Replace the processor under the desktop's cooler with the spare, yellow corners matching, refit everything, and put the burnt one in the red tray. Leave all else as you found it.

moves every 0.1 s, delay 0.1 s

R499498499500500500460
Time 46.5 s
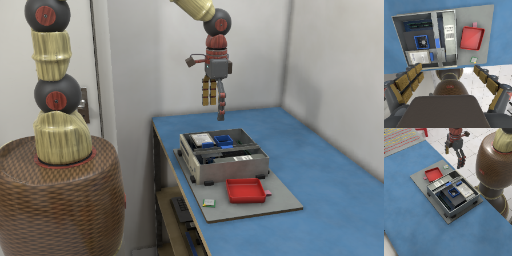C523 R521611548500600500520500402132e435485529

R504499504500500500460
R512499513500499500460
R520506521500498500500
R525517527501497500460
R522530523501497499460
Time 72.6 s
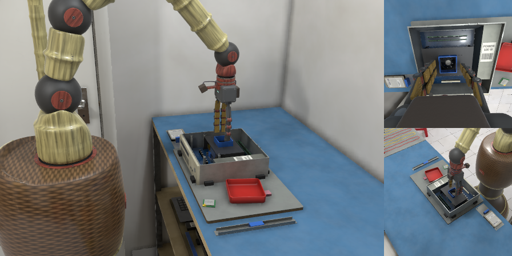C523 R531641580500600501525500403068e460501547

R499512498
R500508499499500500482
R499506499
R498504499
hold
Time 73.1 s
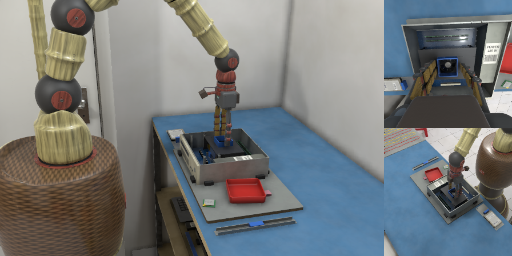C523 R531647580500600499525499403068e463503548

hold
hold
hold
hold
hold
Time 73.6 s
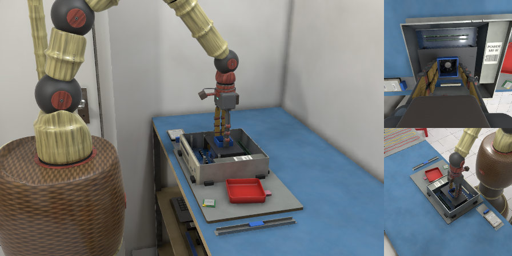C523 R531647580500600500525499403054e463504548

R500498499
R500497499
R500495499
R499494499501500499500
R499492499
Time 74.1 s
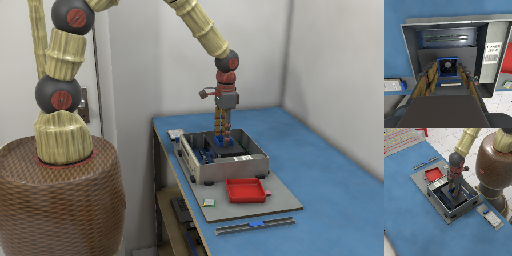C523 R531646580500600500525500403054e463504548

R499492499
hold
R499498499
hold
hold
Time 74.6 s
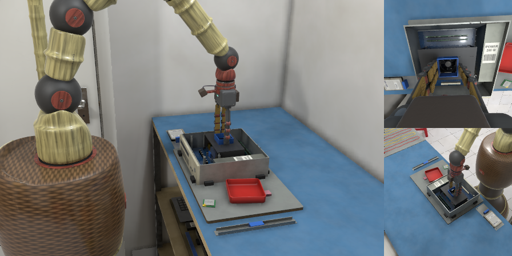C523 R531645580501600500525500403054e461502548

hold
hold
hold
R498498498
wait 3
R499493499
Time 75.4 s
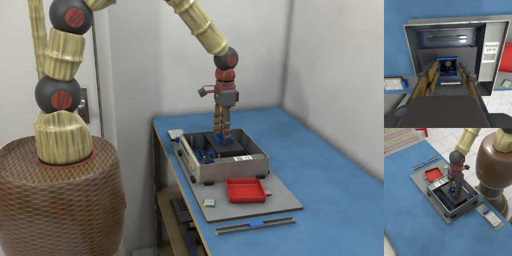C523 R531644579501600500525500403054e461502548

R499487499
R499481499
R500478499
R500472499
R501467500
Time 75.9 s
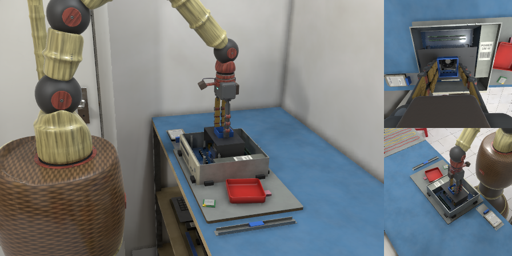C523 R531637580501600500525500403054e458499546

R508464501
R519466504
R534474507
R545484510
R551492512
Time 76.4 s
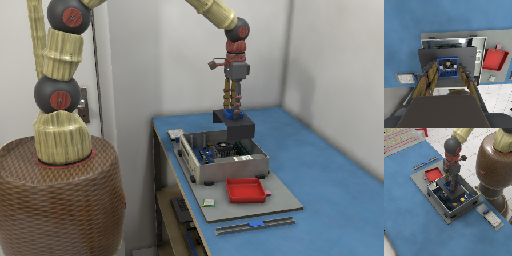C523 R541621582500600500525500403054e457497545

R551496512
R549501511
R547507510
R543519509
R537530508500500499500
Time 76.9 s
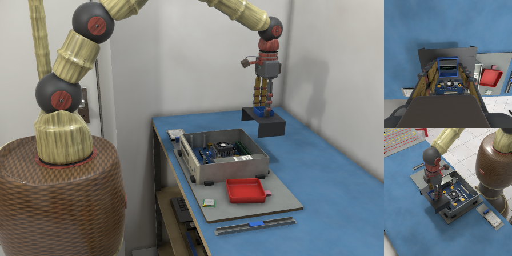C523 R569623589499600500525500403054e476511551

R527539506
R517542504
R508537501
R502528499
R499514498
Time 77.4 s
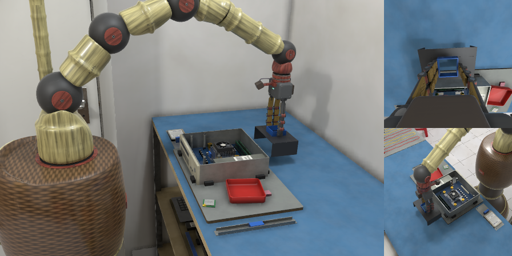C523 R580643592500600500525500403054e490528556

hold
R499498499
hold
hold
hold
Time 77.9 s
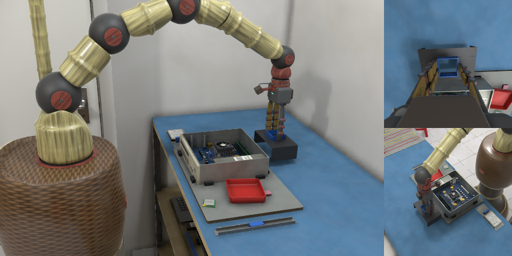C523 R580646592500600500525500403054e491530557

R499504499
R499510499
R499512499
R499508499
R499505499
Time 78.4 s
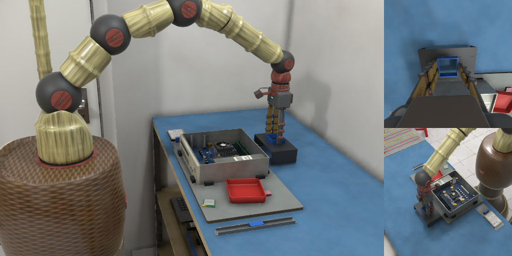C523 R580651592500600500525500403054e492532557

R499503498
R499501498
hold
hold
R499500499500500500514
hold
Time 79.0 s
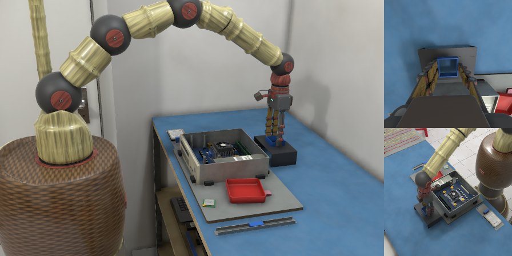C523 R580652592500600500525500403054e493533557

hold
hold
hold
hold
R499492499
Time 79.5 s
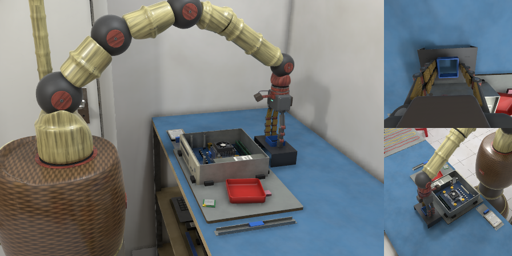C523 R580653592500600500525500403068e493533557

R499483499
R496472497501504499460
R490464494501510499460
R482463489500519500460
R474469485500529501500
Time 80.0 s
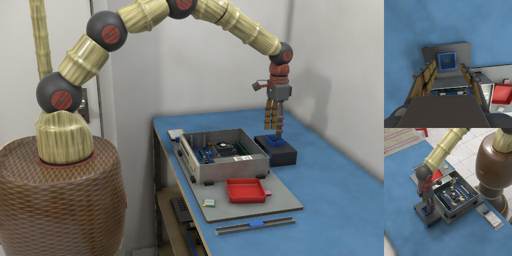C523 R578641591502600500515500401068e489526556

R468479482500535501500
R466486481500537501460
R466490481500538501500
R466494481500538501500
R467496482500538501500
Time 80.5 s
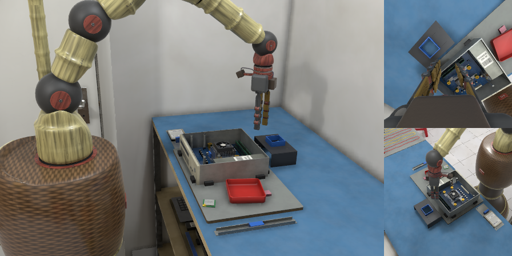C523 R561632582501600500450501413037e476511549

R466497482500537501500
R466498482500537501500
R466499481500538501500
R467500481500538500500
R467503481500538500500
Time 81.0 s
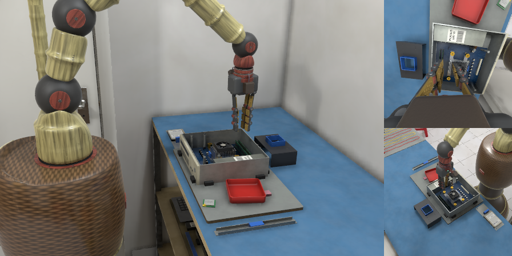C523 R543632572501600500406501466026e464501543

R467511482500537501500
R468521482500536501500
R474530485500529501500
R484534491500518500500
R492530495500508500500
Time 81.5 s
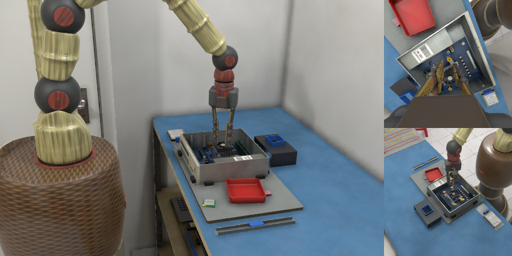C523 R528643564500600500404500526026e457498539

R497518498
R499507499
R499503499500500500500
hold
R499500499
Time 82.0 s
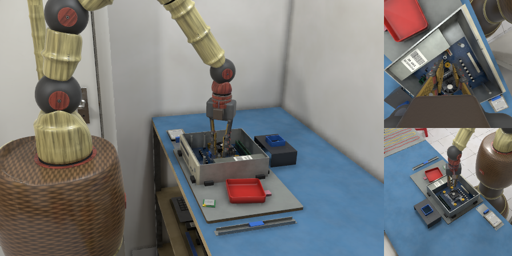C523 R527651563500600500405500531026e461502541

hold
hold
hold
R500505499
R500511499
R499512498
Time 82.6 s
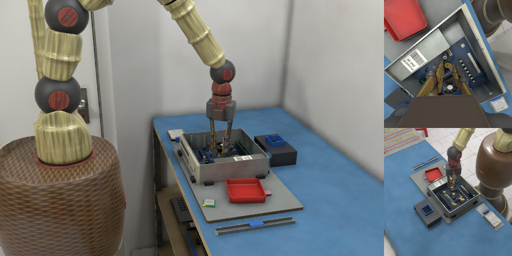C523 R527652563500600500405500530026e462503541

R499508498500500499500
hold
R498500499
hold
R499499499500500500482
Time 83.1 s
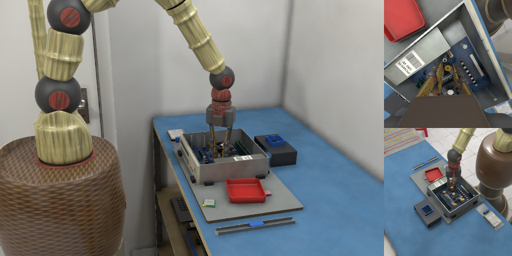C523 R527656563501600500405501530026e464505542

hold
hold
hold
hold
hold
hold
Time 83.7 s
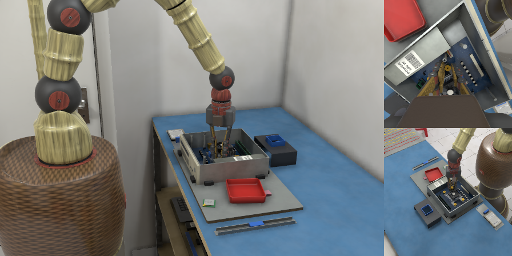C523 R527657563501600500405501530016e464505542

hold
hold
hold
R499498499500496500500
R499498499500477500500
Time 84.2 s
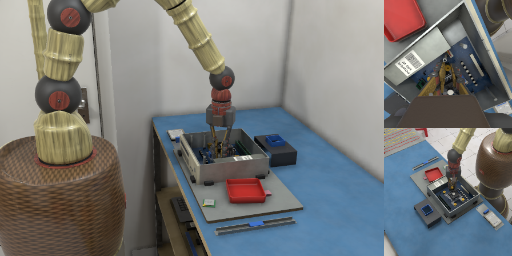C523 R527657563501600500405501531015e464505542

R499498499500457500500
R499498499500447500500
R499498499500449500500
R499498499500467500500
hold
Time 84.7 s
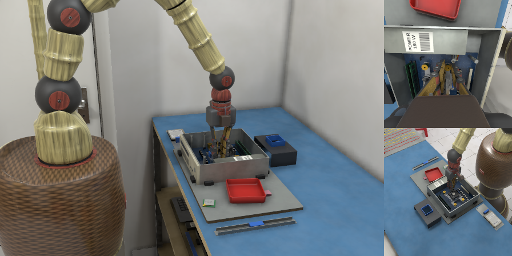C523 R527657563501600500408501461015e464505542

R499498499500498500500
hold
R499498499500500500510
R499498499500500500504
hold
hold
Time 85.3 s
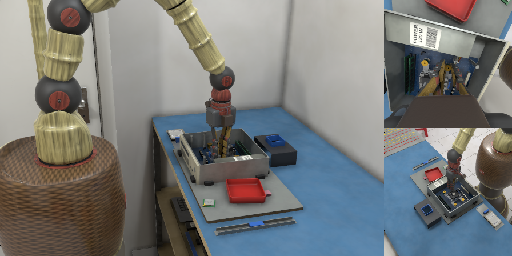C523 R527657563501600500413501451016e464505542

R499499499500503500500
R499499499500515500500
R499499498500525500500
R497498493500519500500
R495498490500508500500
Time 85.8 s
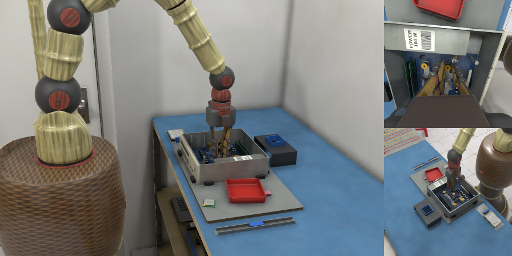C523 R527657563501600500405501469019e464505542

R492498500
R491499511
R497499514500499501500
R506499507
R510499490
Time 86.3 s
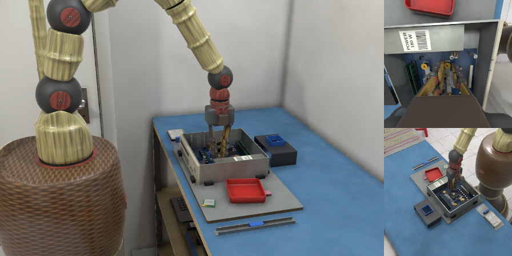C523 R526657565501600500403501476019e463505543

R510499478
R502498480
R492498490
R487499508
R487499521
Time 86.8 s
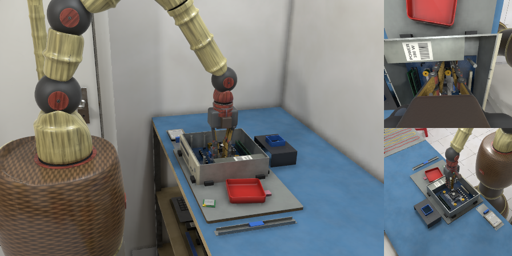C523 R528657559501600501403501476020e464505540

R495499519
R506499508
R510499489
R510499478
R502499480
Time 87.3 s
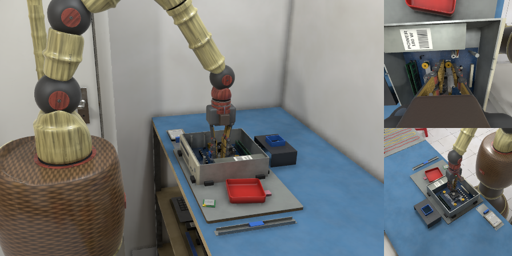C523 R527657564500600500403500476020e465506543

R492498491
R486498508
R487498520
R496499518
R506499508
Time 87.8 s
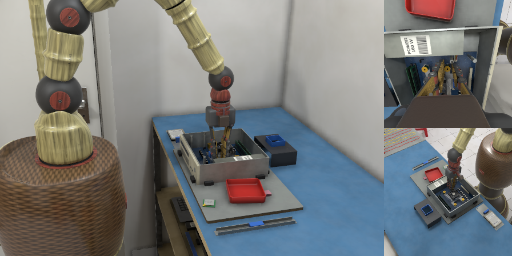C523 R526656563502600500403502476020e463504542

R510499490
R509499478
R502498480
R493498490
R487499508
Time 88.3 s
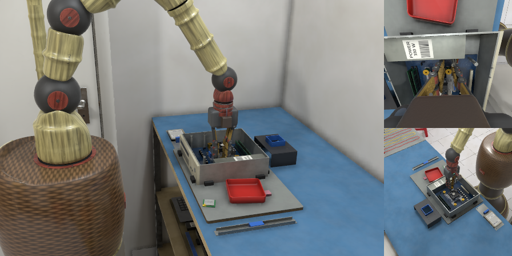C523 R528657560500600500403500475019e465505540

R488499521
R495499519
R505499507
R510499489
R509499478
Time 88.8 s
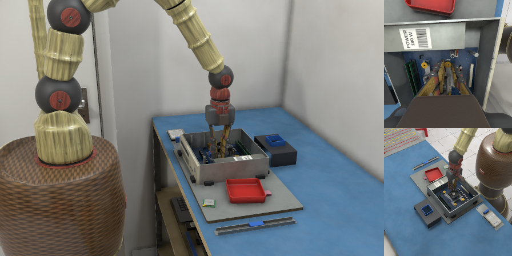C523 R527657566501600500403501475019e464505543

R502499480
R492498490
R487498508
R487498521
R495499519
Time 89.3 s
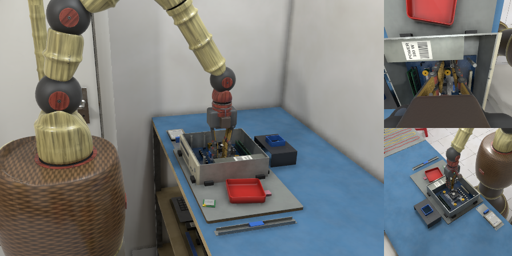C523 R527657561501600501403502476020e463505541

R506499507
R510499489
R510499478
R502499480
R492498491
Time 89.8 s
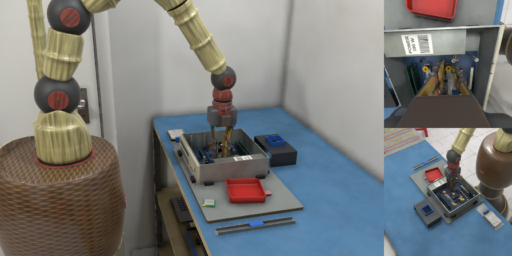C523 R528657562500600500403500475020e465506541

R487498508
R488498520
R495499518
R506499508
R510499490
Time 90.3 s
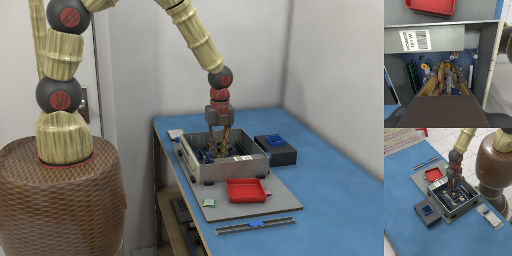C523 R526657565501600500403501475019e463505543

R510499478
R502498480
R493498491
R487499508
R488498520
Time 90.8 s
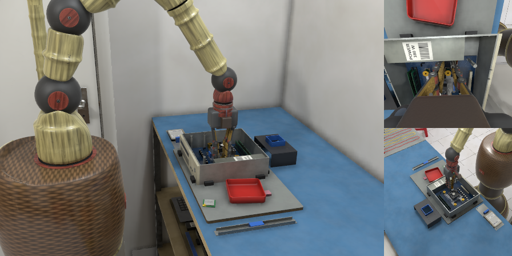C523 R528657559501600501403501475020e464505540

R495499518
R506499508
R510498490
R510498478
R502498480
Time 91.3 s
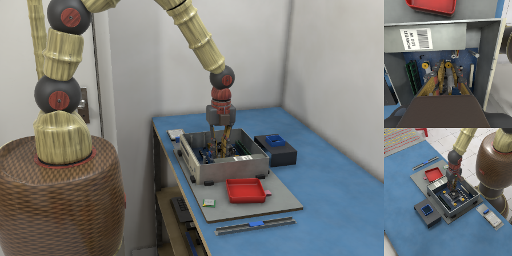C523 R527657564500600500403500475020e465506543

R493498491
R486499508
R487499520
R495499518
R505499507
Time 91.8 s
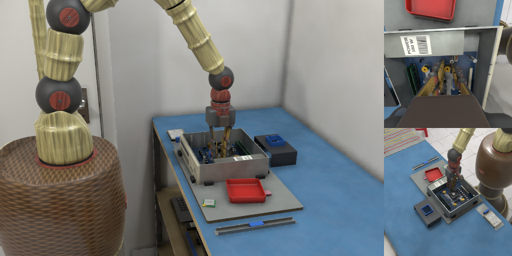C523 R526656563502600500403502475020e463505542

R510499490
R510499478
R502499480
R492499490
R487499508
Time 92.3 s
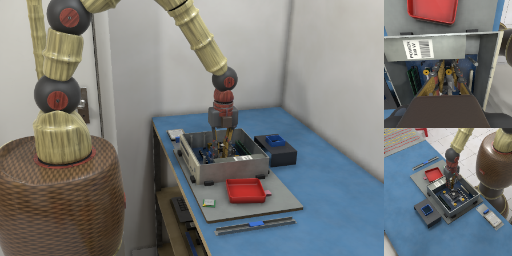C523 R528657560500600500403500475019e465506540

R487498519
R494498512
R501499498500500501489
R503499492
hold
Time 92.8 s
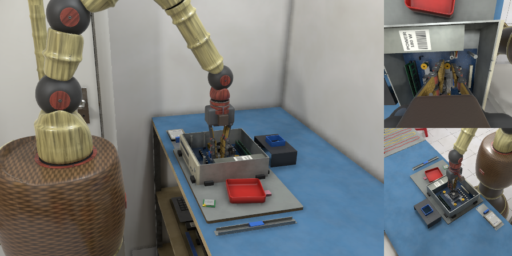C523 R527657564501600500403501475019e463505542

hold
hold
hold
hold
hold
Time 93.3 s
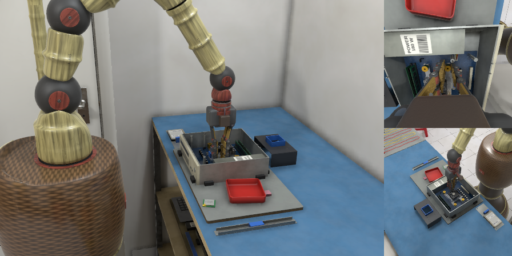C523 R527657563501600500403501475016e464505542

R499498499500499500500
R499497500500492500500
R499496500500485500500
R499494499500482500500
R499493499501482500500
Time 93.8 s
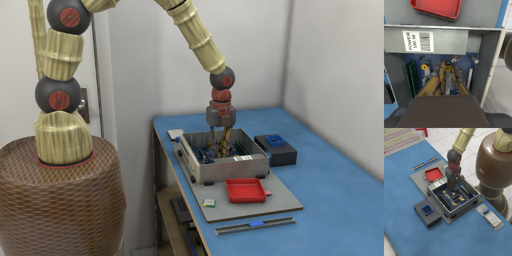C523 R527657563501600500406500465015e464505542

R499493499501488500500
hold
hold
hold
hold
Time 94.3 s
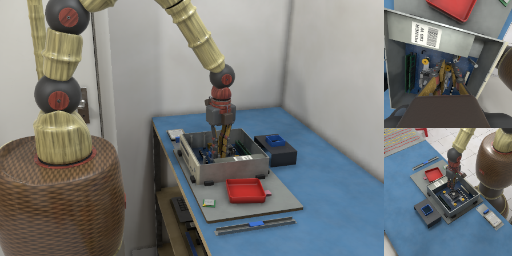C523 R527655563500600501414501450015e463505541

R499496499
R499493498
R499490499
R499488499
R499485499
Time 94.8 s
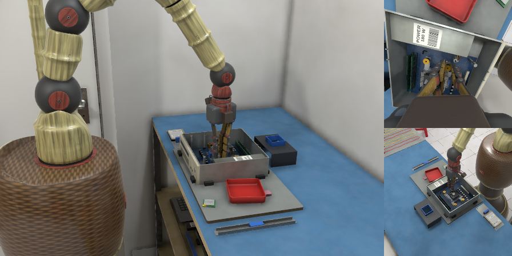C523 R527653563501600501414501450015e462504541

R499481498
R499474496500501500500
R498470491500503500500
R497473481500508500500
R495481472500513500500
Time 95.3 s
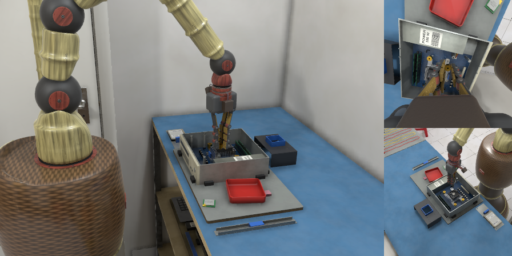C523 R527642562501600501413501451015e456498538

R495494467500515500500
R495505468499514501500
R496516476499510501500
R497522486499506500500
R498520494
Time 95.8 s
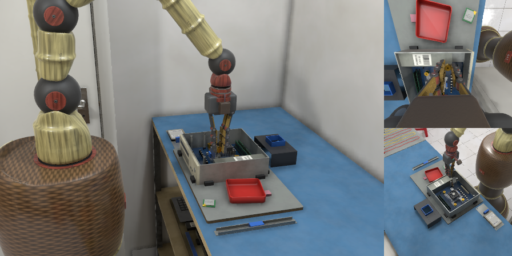C523 R525641547500600501404500473015e453496532

R499512498500501499500
R499505499
hold
hold
R499499499
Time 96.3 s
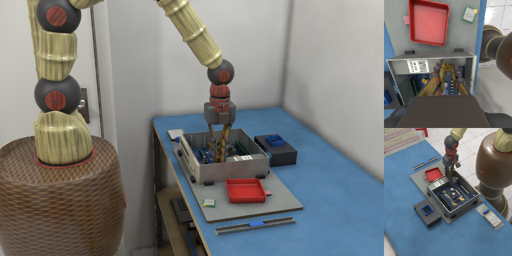C523 R525647545501600500403501475015e457499532

hold
hold
hold
R499498499
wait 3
R499498499500500500511
hold
hold
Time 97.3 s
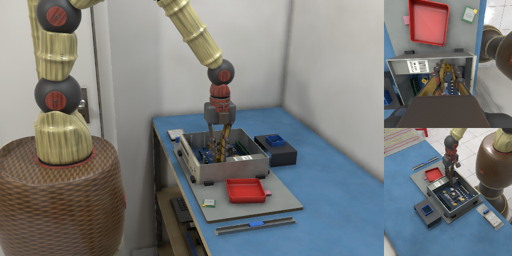C523 R525647545501600500403501475015e457499532

hold
hold
hold
R499497499
R499490499
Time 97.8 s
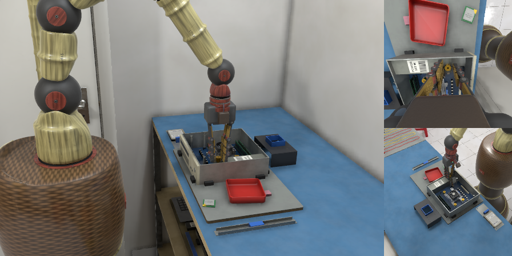C523 R525647545500600500403500475026e457499532

R499481501
R500472506500502500500
R502469514500504500500
R506472528500507500500
R508480539500509500500
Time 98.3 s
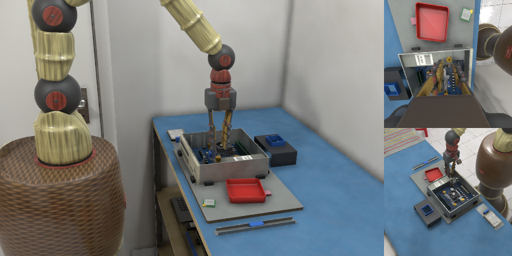C523 R525636550501600500402501479026e451495532

R510487545500510500500
R510493546501511500500
R510496546501512500500
R509498546501512500500
R509503545501511500500
